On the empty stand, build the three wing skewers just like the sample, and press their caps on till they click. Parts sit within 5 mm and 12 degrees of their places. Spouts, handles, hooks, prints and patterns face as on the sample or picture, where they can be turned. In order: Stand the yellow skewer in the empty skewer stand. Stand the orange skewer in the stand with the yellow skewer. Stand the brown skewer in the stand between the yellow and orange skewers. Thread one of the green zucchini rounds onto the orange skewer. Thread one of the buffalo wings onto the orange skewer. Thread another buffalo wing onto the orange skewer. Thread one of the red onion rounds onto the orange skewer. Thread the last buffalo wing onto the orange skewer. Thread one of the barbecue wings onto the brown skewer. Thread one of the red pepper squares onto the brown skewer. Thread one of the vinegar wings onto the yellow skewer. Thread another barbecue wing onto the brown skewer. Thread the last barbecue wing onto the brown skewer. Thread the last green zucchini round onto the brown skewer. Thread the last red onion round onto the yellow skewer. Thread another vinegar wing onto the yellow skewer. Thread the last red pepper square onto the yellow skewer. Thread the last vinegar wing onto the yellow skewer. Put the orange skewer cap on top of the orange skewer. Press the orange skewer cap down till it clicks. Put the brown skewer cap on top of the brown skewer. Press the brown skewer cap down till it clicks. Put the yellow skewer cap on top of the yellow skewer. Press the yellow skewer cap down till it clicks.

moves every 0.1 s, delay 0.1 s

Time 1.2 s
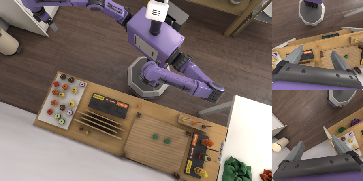C577 R363749415500600500575500434094e447695415 L519755320500600500575500434094e598718298

hold
B500500498
B500500491
B500500482
B500500472
R499500502 B500500463
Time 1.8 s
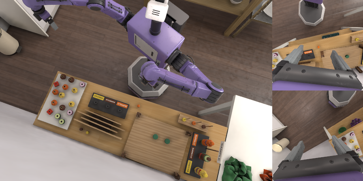C577 R363749418500600500573500432094e447695417 L517755320500600500573500432094e595718297

R500500502 L499500501 B500500454
R500500502 B500500446
B500500439
B500500433
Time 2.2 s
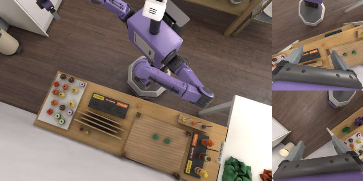C577 R366749440500600500565500424094e449695428 L506755324500600500565500424094e582718291

R500500502 B500500427
B500500422
B500500418
R501500501 L500499501 B500500415
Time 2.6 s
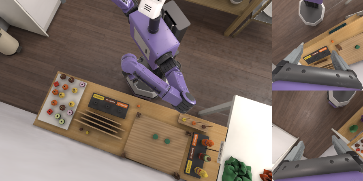C577 R376749473500600500548500412094e455695446 L490755331500600500548500412094e557718284

B500500412
B500500411
L500500500 B500500411
B500500412
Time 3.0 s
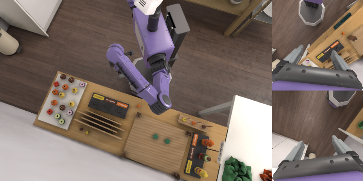C577 R397749511500600500526500403094e467695464 L473755345501600500526500403094e527718283

B500500414
B500500417
B500500421
B500500425
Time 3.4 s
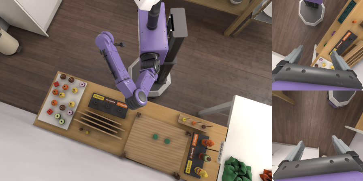C577 R425749541500600500502500400094e482695480 L460755362501600500502500400094e497718289

B500500431
B500500438
R499500499 B500500446
B500500454
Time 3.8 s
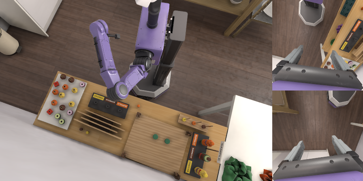C577 R454749561500600500482500402094e498695489 L453755379500600500482500402094e475718300

B500500462
R499499499 L500500499 B500500471
R499499499 B500500480
B500500490
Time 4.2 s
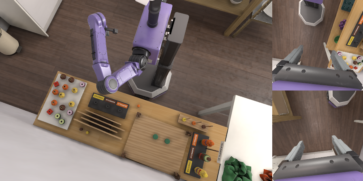C577 R472749569500600500471500404094e507695493 L450755388500600500471500404094e463718307

R498500499 L500500498 B503500497
B512500500
B526500500
L497501501 B539500500
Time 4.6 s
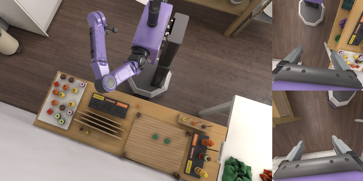C577 R473749570500600500469500405094e507695494 L449755390500600500469500405094e460718309

B550500500
B558500499
R499500500 B565500499
B569500499
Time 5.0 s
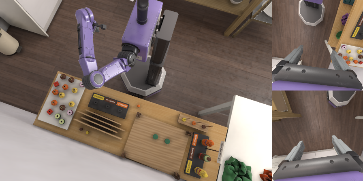C577 R455749577500600500469500405094e489695500 L430755396500600500469500405094e442718315

B570500499
B567500499
B563500499
B556500499
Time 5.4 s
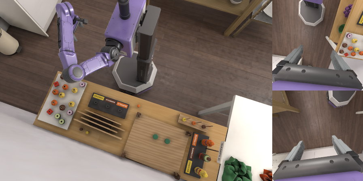C577 R429749585500600500469500405094e463695508 L404755405501600500469500405094e415718323

B546500499
B534500500
B522500500
hold
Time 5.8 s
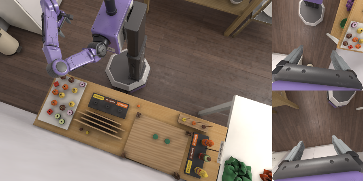C577 R410749592500600500469500405094e445695514 L385755411501600500469500405094e397718330

B502500503
B499500509
B500500517
B500500524
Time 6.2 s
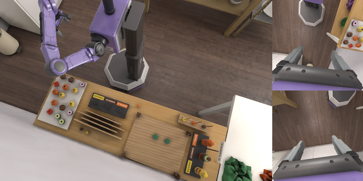C577 R408749592500600500469500405094e442695515 L384755411500600500469500405094e395718330

B500500531
R498500499 B500500537
B500500542
R500499499 B500500548
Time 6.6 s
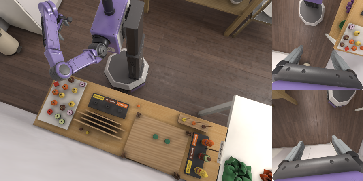C577 R394749586500600500477500403094e435695512 L385755404501600500477500403094e404718324

L500500499 B500500553
B500500559
R499500499 B500500564
B500500569
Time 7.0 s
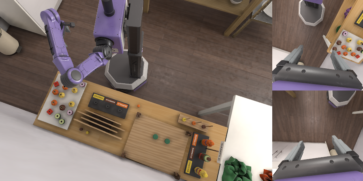C577 R372749573500600500491500400094e423695506 L390755392500600500491500400094e419718315

B500500573
B500500577
B500500581
R500500499 B500500584
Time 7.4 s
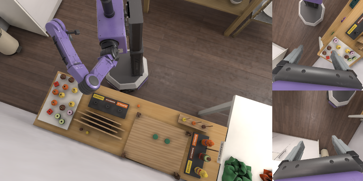C577 R345749550500600500512500401094e409695495 L399755376500600500512500401094e443718307

L501500499 B500500586
R500499499 B500500588
B500500590
B500500592
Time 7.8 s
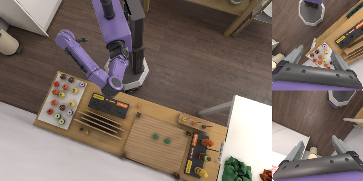C577 R320749517500600500535500406094e395695478 L414755360501600500535500406094e473718304

R500500500 B500500593
B500500593
B500500593
B500500592
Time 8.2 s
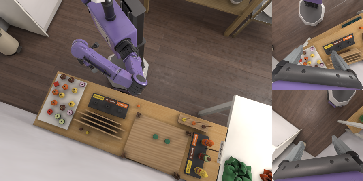C577 R303749475500600500558500418094e385695457 L433755348500600500558500418094e505718309

B500500590
B500500588
B500500586
B500500584
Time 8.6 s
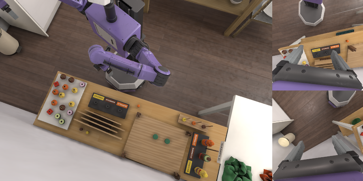C577 R297749431500600500576500436094e381695435 L455755341500600500576500435094e535718322

B500500581
B500500577
R500500501 B500500573
B500500568
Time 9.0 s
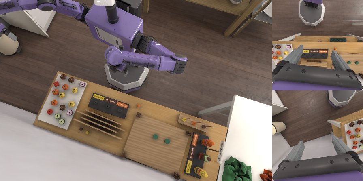C577 R301749392500600500589500455094e382695414 L476755340500600500589500455094e558718339

B500500563
B500500558
R500500501 L499500500 B500500553
B500500547
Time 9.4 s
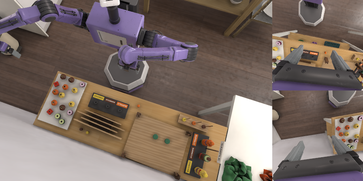C577 R310749362500600500596500471094e386695398 L492755342500600500596500471094e572718356

B500500541
R499500501 B500500535
B500500529
R499500501 B500500522
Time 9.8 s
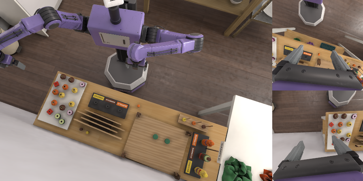C577 R320749343500600500599500483094e390695388 L502755345500600500599500483094e580718369

R499500501 B500500515
R499500502 L499500500 B500500509
hold
hold
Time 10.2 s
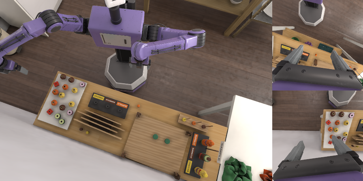C577 R324749336500600500599500488094e392695384 L506755347500600500599500488094e583718374

hold
hold
hold
R503501495500492500500 L501501494500492500500
R506503490501482500500 L503502486501482500500
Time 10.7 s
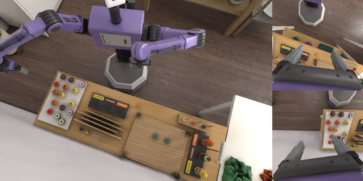C577 R324749336500600500599500488094e392695385 L506755347500600500599500488094e583718374

R511506482501468500500 L505504475501468500500
R514509475502458500500 L506506466502458501500
R517511471503450501500 L507507460503450501500
R518511469504446502500e500506490 L507508457504446502500
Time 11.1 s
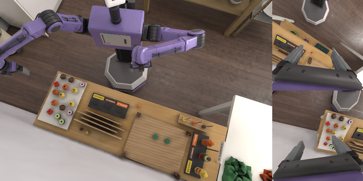C577 R326751332500600501599500515094e392696384 L507756341500600502599500515094e582718373

R518511468504444503500e503506488 L507508456504444503500
R518511468505444504500 L507507456505444504500
R518511468505444506500 L507507456505444506500
R517511468505444508500 L506507456505444508500
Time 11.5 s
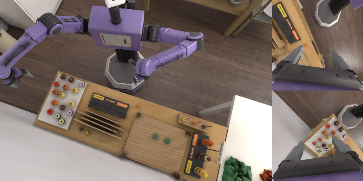C577 R332754322496600504573500569094e392698381 L509758327495600505573500569094e581720369

R516510467504444510500 L505507456503444510500
R516510467503445512500 L505507455502445512500
R516510466501445513500e517497500 L505506454500445514500
R516510465499445515500e518495504 L505506453499446515500
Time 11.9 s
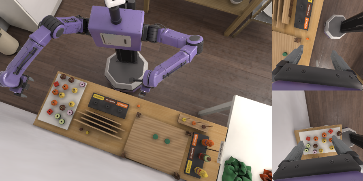C577 R337758311483599503519500598094e395698378 L511761313483598503519500598094e582724366

R516510464497446516500e515493508 L505505453496446516500
R516509464494446516500e509490513 L506505452494446516500
R517508463491446516500 L506504451491446516500
R518508463489447515500 L507504451488447516500
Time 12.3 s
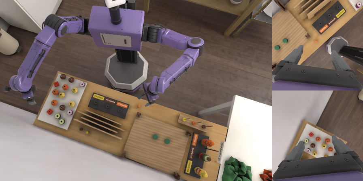C577 R343761300470594487461500592094e399697380 L513763298470594487461501592094e585729366

R519508464486449514500 L508503453485449515500
R518507466484452512500 L508502456484452513500
R516505472485460509500e458499524 L507501464485461510500
R512503479488470506500e458503520 L505500473488471507500
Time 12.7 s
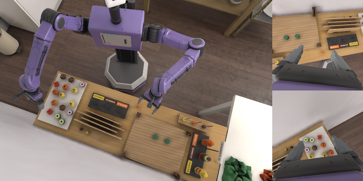C577 R348764288471586457417500556094e395693386 L516765283472586457417501555094e587733367

R507501488492483503500e469504514 L502499485492483504500
R504500494496492501500
hold
L501500500
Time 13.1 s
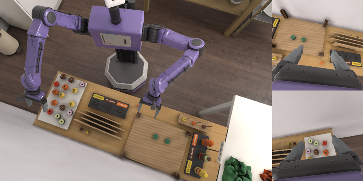C577 R351765283480579442405500532094e384694392 L517765276480579442405500532094e587733366

hold
R499500500500500500500
hold
hold
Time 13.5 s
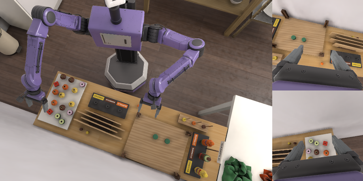C577 R352765283481579442405500532094e384694392 L517765276480579442405500532094e587733366

L500500500
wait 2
L511506500
L523513500500500500493
L539522500499499500500
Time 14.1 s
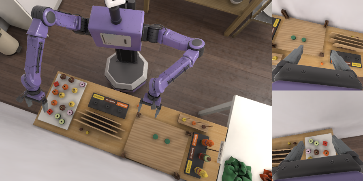C577 R352765283480579442405500532094e384694392 L517765276480579442405500532094e587733367

L550528501498500500489
L557532503498499501500
L559534504498500501492
L560534504497499501500
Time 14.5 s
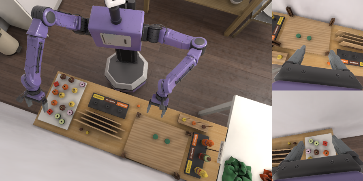C577 R352765283481579442405500532094e384694392 L531773276480578440405500531079e594741374

L559534505497499501492
L560534505497499500500
L560533505497500500492
L560533504497500500500
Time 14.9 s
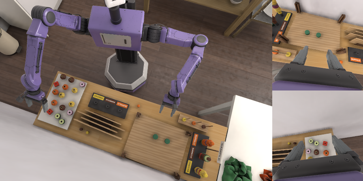C577 R352765283481579442405500532094e384694392 L550783277480576438405500531063e600753385

L559534504497499501492
L560534504497499501500
L559534504497499501492
L557535500
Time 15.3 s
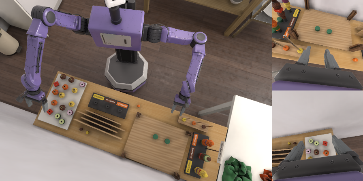C577 R352765283481579442405500532094e384694392 L569794279479573435405500530048e602762395

L551535494497499501500
L535532486
L518526480
L505515482
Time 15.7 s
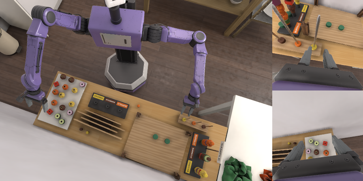C577 R352765283480579442405500532094e384694392 L586805278479571433405499530040e602765398

hold
L500502496
hold
hold
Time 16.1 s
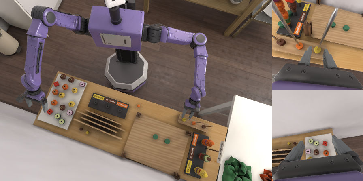C577 R352765283480579442405500532094e384694392 L587809273479571433405500530040e602762394

hold
hold
L498506494
L496512489
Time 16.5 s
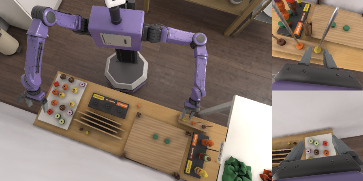C577 R352765283480579442405500532094e384694392 L587809273479571433404500530040e602762394

L494517485
L494518485
L495513489
hold
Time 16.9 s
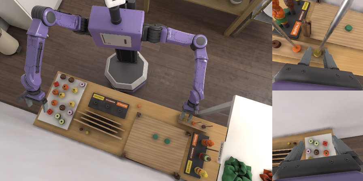C577 R352765283480579442405500532094e384694392 L586814269479571433404500530040e601759389

hold
L500500500500500500480
hold
hold
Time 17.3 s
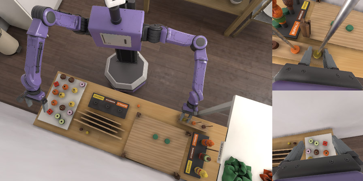C577 R352765283480579442405500532094e384694392 L585815268479571433404500530026e600757386

hold
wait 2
L500487500
L498474501
L488461504
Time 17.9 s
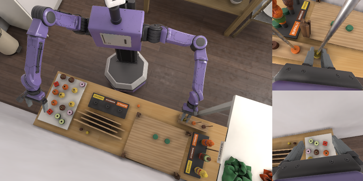C577 R352765283480579442405500532094e384694392 L585814268479571433404500530026e600757387

L474460510
L456469515
L443483520
L435495522500501500500
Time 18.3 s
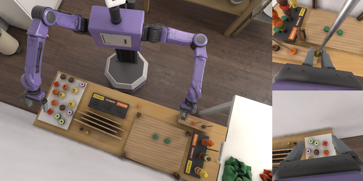C577 R352765283480579442405500532094e384694392 L577803271479571433404500530026e601759390

L432500523
L431502524
L431502524
L431502524
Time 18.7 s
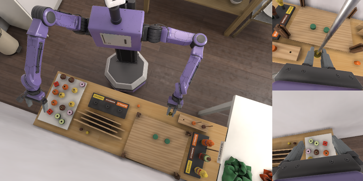C577 R352765283480579442405500532094e384694392 L555803278479571433405500530026e601760391

L431502524
L430502523
L430501522e489477466
L429501520e484474459
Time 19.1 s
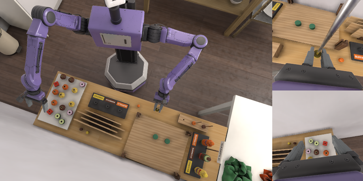C577 R352765283480579442405500532094e384694392 L533803285479571433405500530026e600756386

L429502518e476470452
L428502515e468469446
L428502513500501500500
L427501510
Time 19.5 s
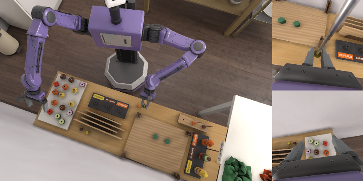C577 R352765283480579442405500532094e384694392 L511804290479571433405501530026e594746372

L427502509
L427502506500501501500
L427502504
L427501503
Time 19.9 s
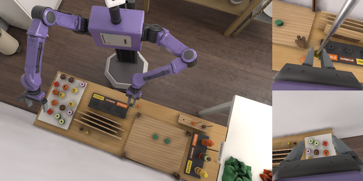C577 R352765283480579442405500532094e384694392 L488805293479571433405501531026e578738354

L426501502
L427501502
L427501502
L428502502
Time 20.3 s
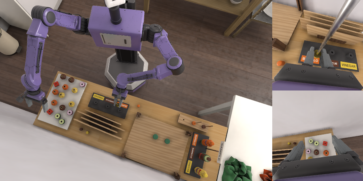C577 R352765283480579442405500532094e384694392 L465805293478571433405500531026e557735341

L427501502
L428502502
L430502503
L438502504
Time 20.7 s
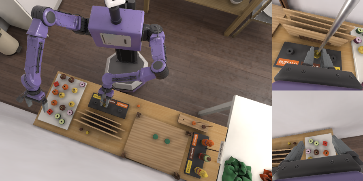C577 R352765283480579442405500532094e384694392 L441806293478571433405500531026e534736335

L450503505
L469501503
hold
hold
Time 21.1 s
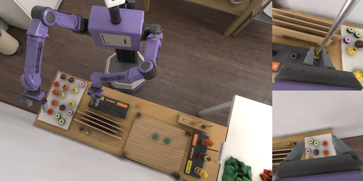C577 R351765283480579442405500532094e384694392 L426807295478571433405500531026e517739335

hold
L501500500
L500500500
hold
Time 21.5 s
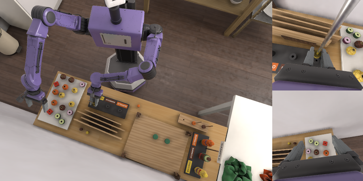C577 R352765283480579442405500532094e384694392 L425807295478571433405500531026e517740335

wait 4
L501499500
hold
hold
hold
